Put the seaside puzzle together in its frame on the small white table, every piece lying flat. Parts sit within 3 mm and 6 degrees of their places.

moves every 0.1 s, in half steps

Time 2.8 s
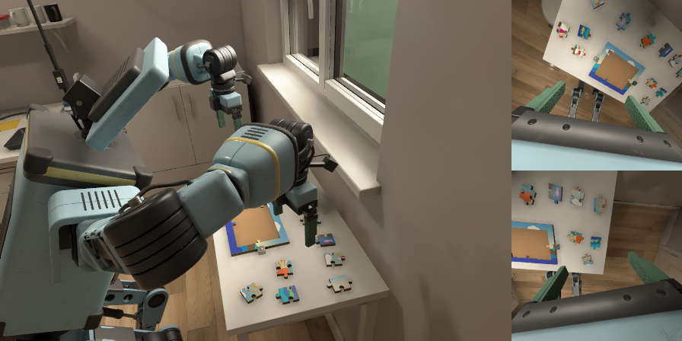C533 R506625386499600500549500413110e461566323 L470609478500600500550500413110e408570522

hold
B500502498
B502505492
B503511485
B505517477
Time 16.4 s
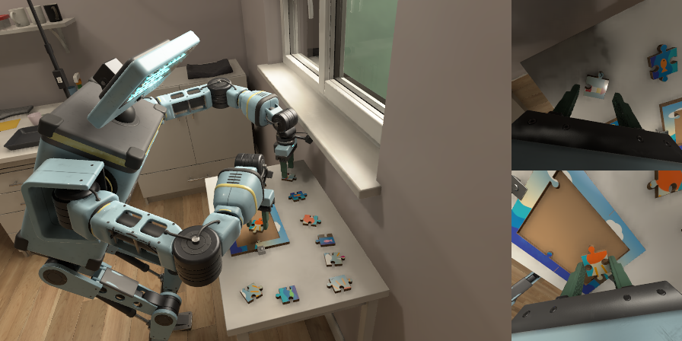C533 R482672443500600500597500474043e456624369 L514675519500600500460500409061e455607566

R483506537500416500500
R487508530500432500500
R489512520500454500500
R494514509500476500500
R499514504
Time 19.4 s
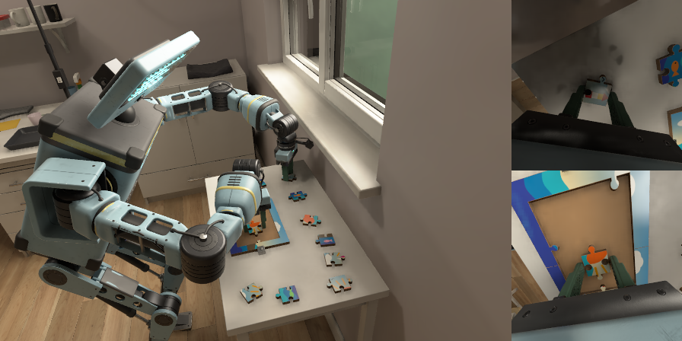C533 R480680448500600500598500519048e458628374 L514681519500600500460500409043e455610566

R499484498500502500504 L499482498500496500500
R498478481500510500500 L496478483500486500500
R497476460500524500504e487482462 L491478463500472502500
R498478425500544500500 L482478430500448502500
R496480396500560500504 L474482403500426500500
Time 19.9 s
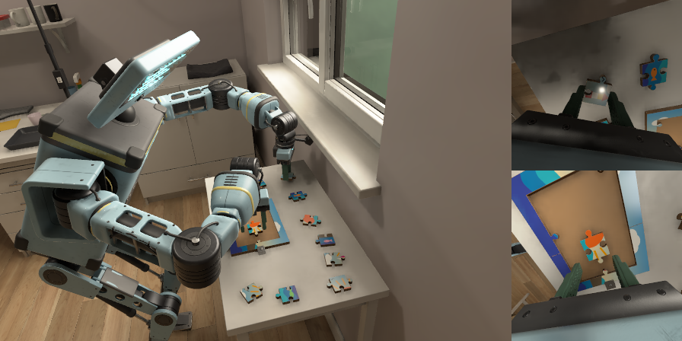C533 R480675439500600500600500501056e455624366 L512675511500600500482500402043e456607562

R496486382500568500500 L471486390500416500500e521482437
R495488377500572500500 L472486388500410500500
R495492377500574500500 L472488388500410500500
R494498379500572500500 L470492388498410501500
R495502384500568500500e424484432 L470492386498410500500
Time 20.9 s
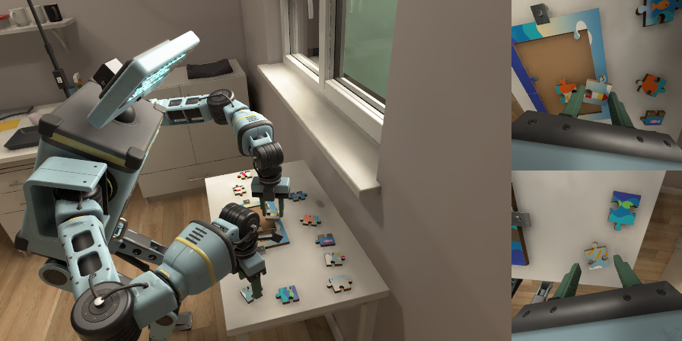C533 R477675389500600500551500414060e423620333 L496672451500600500599500489043e461604518

R500510500 L482510430500444500500
R500506500 L488514456500464500500
L496516481498482500500
L499514494e501520496
L502510500
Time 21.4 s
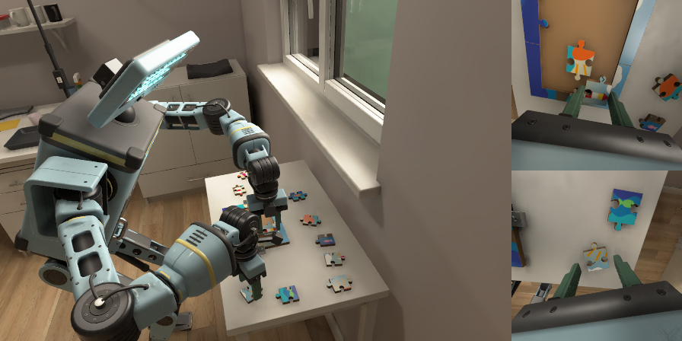C533 R477677388500600500552500414060e423621333 L493675440500600500598500519043e459608508

L500506500500500500500
hold
hold
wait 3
R500502500 L503502503500498500500
R500504500 L507504504
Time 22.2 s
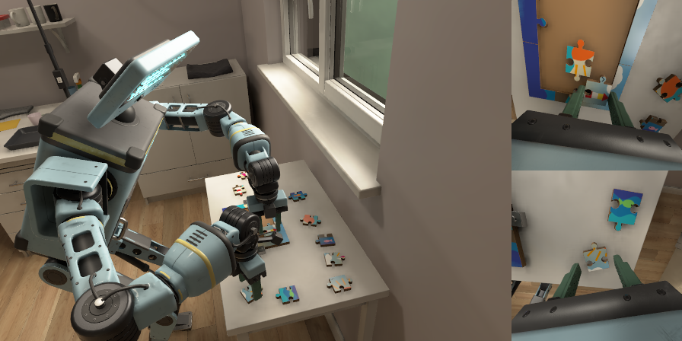C533 R477677388500600500552500414060e423621333 L493676440500600500598500520043e459609508

R500508500500502500500 L505506503
R500510500 L500506500
R500512500 L500506500
R500512500500500500491 L500506500
R500512500 L500508500
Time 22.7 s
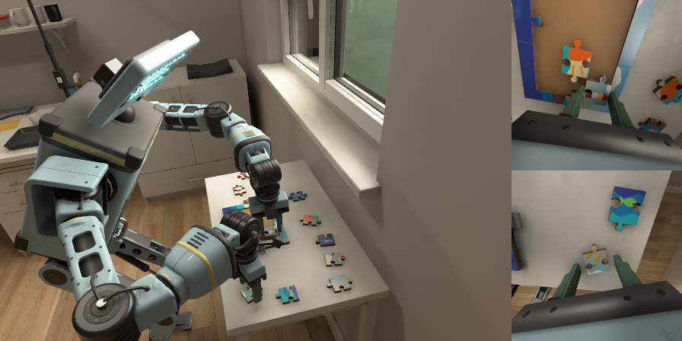C533 R477680389500600500551500414058e423622334 L494677440500600500598500520043e459610508

R500510500 L500508500
R500506500 L500508500
R500504500 L500506500
L500504500
hold
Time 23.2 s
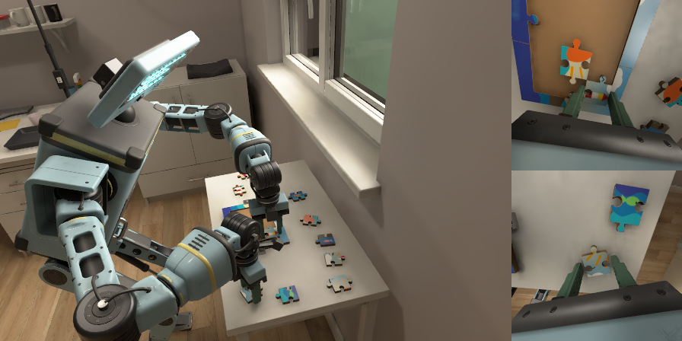C533 R477681389500600500551500414051e423622334 L494679440500600500598500520043e459611507

hold
hold
R500500500500500500484 L500500500500500500510
L500500500500500500505
hold
hold
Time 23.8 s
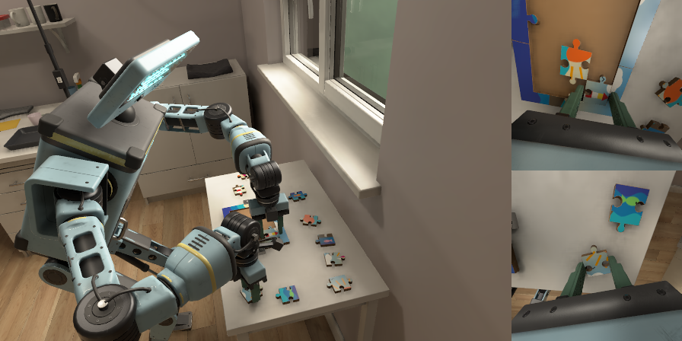C533 R477681389500600500551500414043e423622334 L494679440500600500598500520048e459611507

R500494500 L500496500
R500486500 L500488500
R501480506500494500500 L496480509500498500504
R503480515498482500500 L488478524
R507482532498458500500 L480478551500498500503
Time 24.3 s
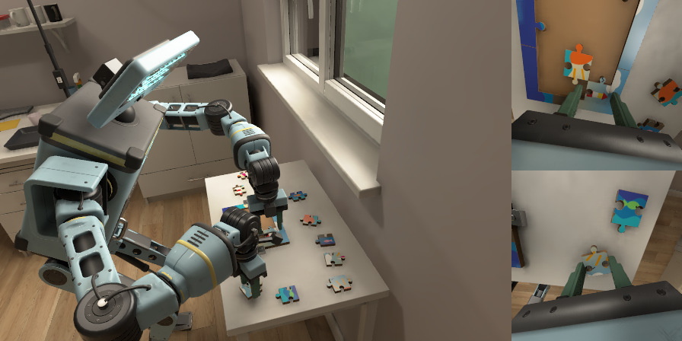C533 R477678390501600500556499417043e424622334 L493676443500600500598500521052e460608511

R512484552498432500500 L466480582500498500500
R515484565496418499500e551498535 L457484603500496500503
R516486570496414499500e554494540 L453488610
R515488567496412499500 L451490609501496502500
R515490567496410499500 L451492609501496502500
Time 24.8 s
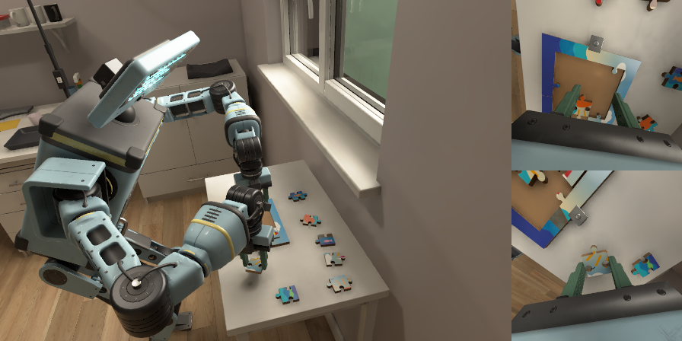C533 R481674406502600498597497476043e437621343 L482672468501600500597499524058e461601541

R515492567496412501500 L453496610501496502500
R515494567498414501500 L453500610501496502500e468484607
R514496569498412501500 L454504604501496502503
R514496569498412501500e541490551 L456506596500496500500
R515496567498412501500 L465512578
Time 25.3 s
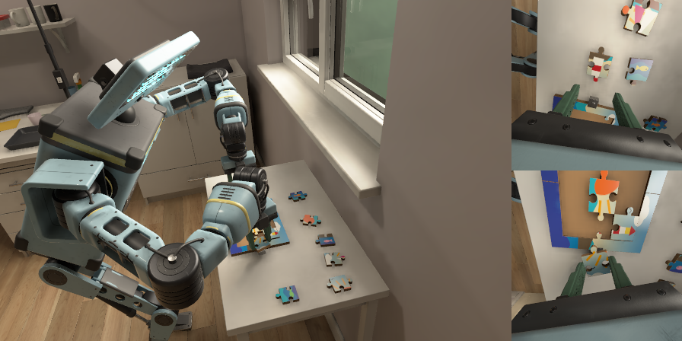C533 R485672425503600498583499556043e449621357 L470672496501600500596500527061e452598569

R515498567498412501500 L477518552501498502500
R513504567498412501500 L489520528501498502500
R515504567498412501500 L495516511
R513504565498414501500 L500510502
R512504561498420501500 L500506500
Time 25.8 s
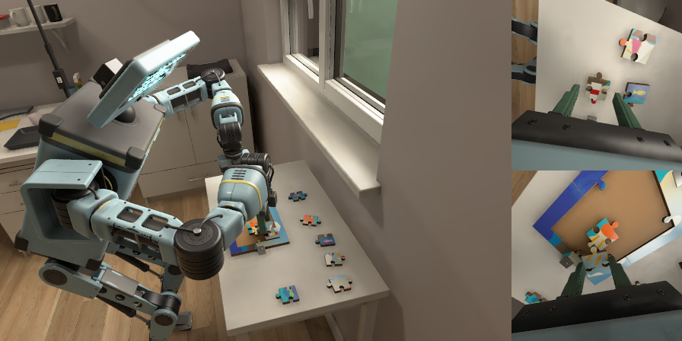C533 R489673443503600498516501599043e458621373 L467676504500600500596500528061e449600576

R511508548498436501500e518492545 L500504500
R508512533498456500500
R504514517500476500500
R501514506
R500512500
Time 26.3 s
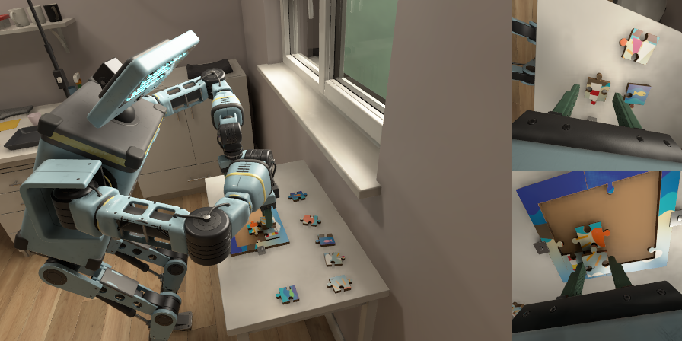C533 R491676451503600498480502598043e461621380 L467676504500600500596500528061e449601576

hold
R500504500
hold
hold
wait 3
R500500500500498500500
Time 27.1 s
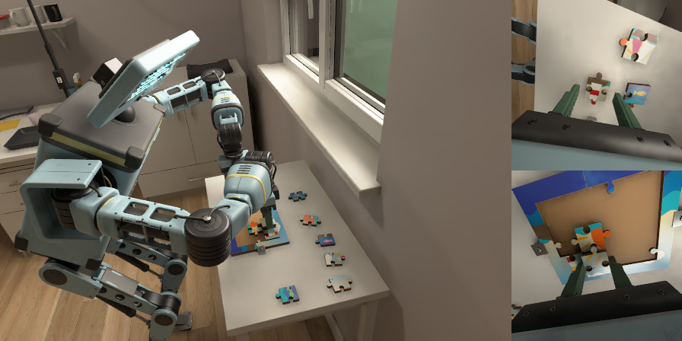C533 R491677451503600498480502598043e461621380 L467676504500600500596500528061e449601576

R500502500 L500502500
R500504500500498500500 L500504498
R500504500 L500506498
R500504500 L500506498
R498504500 L500506500
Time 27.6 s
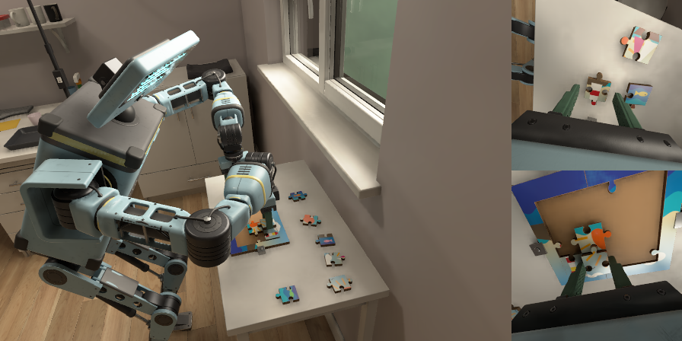C533 R491678451503600498479502598043e461622380 L467677504500600500596500528061e449601576

R498504500 L502508500
L502508499
R500502502 L500506498
R500502502 L500506498500500500490
R500504500500500502500 L500506500
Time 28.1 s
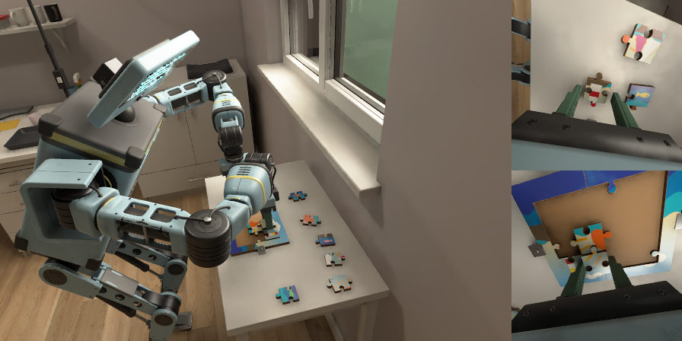C533 R490678451503600498479502598043e461622380 L467679503500600500596500529051e449602575

R500504498501500502500 L500506500
R500506498503502505500 L500506500
L500506500
R500502500501502502500
R500498500
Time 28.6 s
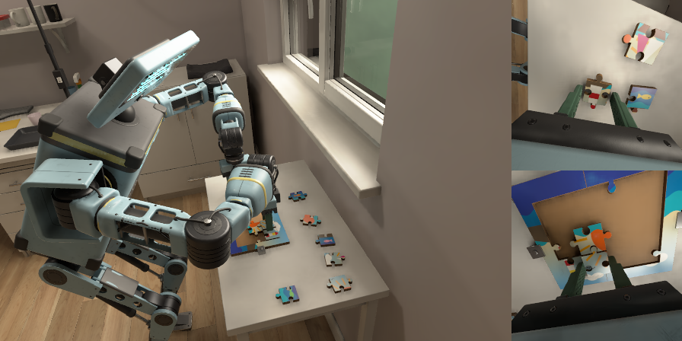C533 R491679451500600500480500598043e461623380 L467681503500600500596500529051e450603575

hold
R500498500
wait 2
R500500500500500500510 L500500500500500500484
R500500500500500500506
hold
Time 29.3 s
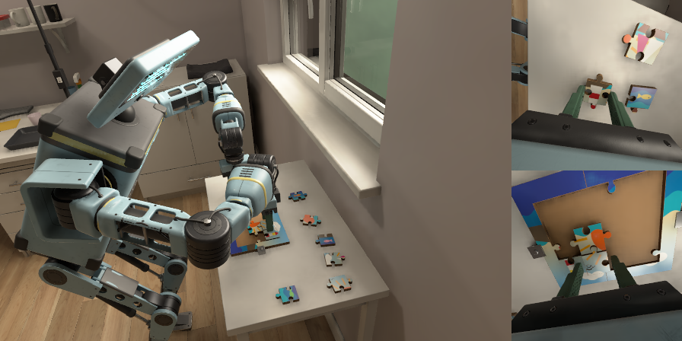C533 R491679451500600500480500598049e461623380 L467680503500600500596500529043e450603575

hold
R500496500 L500496500
R500488500 L500486500
R498486510 L500478500
R493494527 L500472500
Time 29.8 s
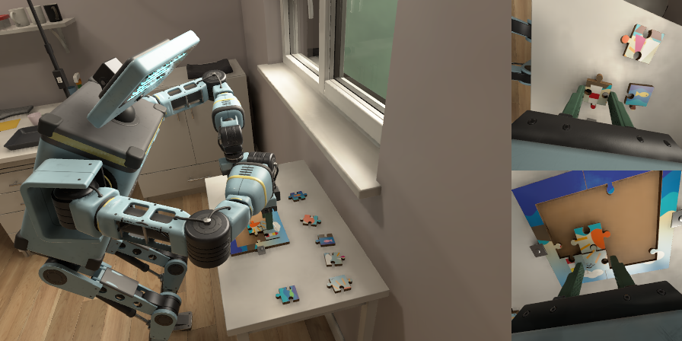C533 R490677451500600500480500598049e461622380 L467678503500600500596500528043e449602575

R494502532 L500478500501496502500
R497510520 L500490500501490502500
R501514506 L500498500501480502500
R500514500 L500500500503466503500e504492493
R500504500 L498500501504456501500
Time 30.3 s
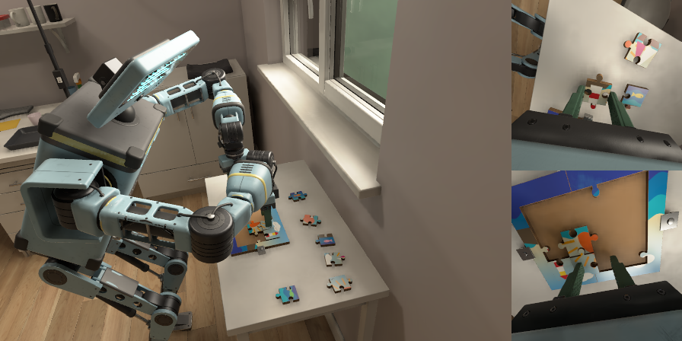C533 R490679456500600500480500598049e462623384 L467675503498600501590502543043e449600575

R500492500 L500500500502454500500
R503482495500506500503 L500498500502454500500
R510480486500520500500 L500498500502454500500
R522482470500542500500 L501496494502454500500
R535484451500568498500e493488469 L504494484502454500500e508492485
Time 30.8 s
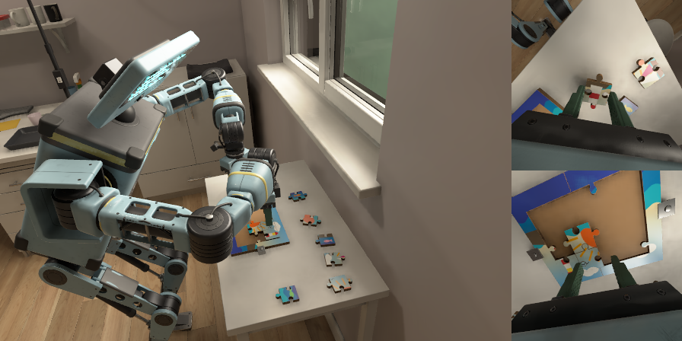C533 R492675453500600500496500600052e462622382 L467674503497600502564500577043e450600574

R541488440500582498503e490490465 L508494465502454499500e516490467
R544488437502588500500e490492467 L514494444500454498500e525492448
R544490437502588500500 L516494432500454498500
R547490435500590500500 L519496429502454499500
R544494437498590500505 L517496428502454499500
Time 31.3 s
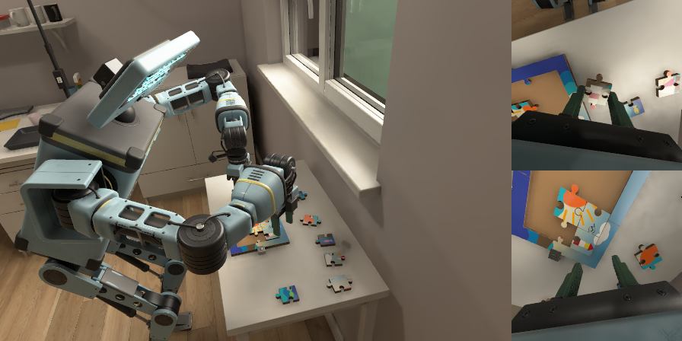C533 R504672436500600500570500571055e459620373 L471673489497600503525498597043e456598560

R544494439500588498500 L517496428500454498500
R544496437500588498500e491494479 L517496430500454500500
R544496437500588500500e495492486 L519496429500458500500
R544496437500588500500e496494491 L519496429500468498500
R544500437500588498500 L517498428500478498500
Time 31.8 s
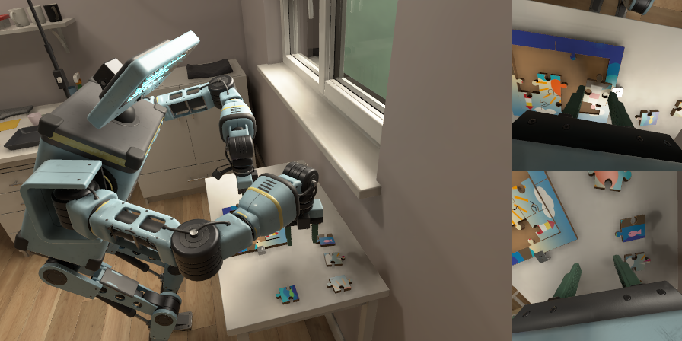C533 R516671419499600500600501496060e457620369 L475672469496600502486497599043e461599541

R546500437499588498500 L517500428500488498500
R544504439500588500500 L519502429
R544502439500588500500 L519504429498498500500
R544504437500588498500 L517506428
R543506441499586498500e507492514 L516506432
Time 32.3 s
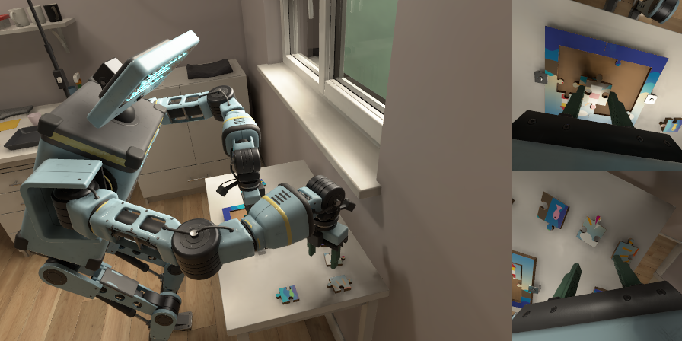C533 R528672401500600500565500424060e457620371 L480673450497600502480497598043e461602521

R540508444498580500500 L517504436
R531508456500564500500 L514506450
R522512470500542498500 L508508465
R512514484499522498500 L505512481
R506514493 L502514492
